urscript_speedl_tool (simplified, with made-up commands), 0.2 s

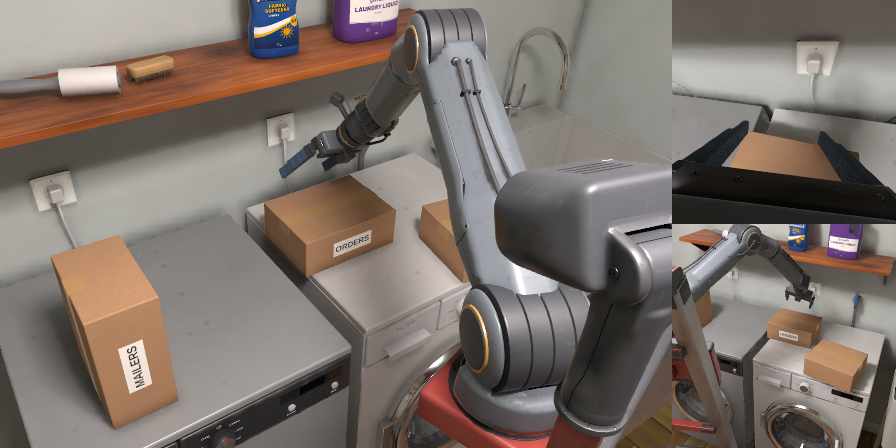R -53 753 1298, -57 72 39, 73 22 65, 128. Camera 1774, 1 58 82, 100 -3 0

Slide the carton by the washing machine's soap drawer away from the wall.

speedl(in_tool([0.072, 0.078, 0.086, 0.06, 0.13, -0.03]), a=5)
rq_move(0)
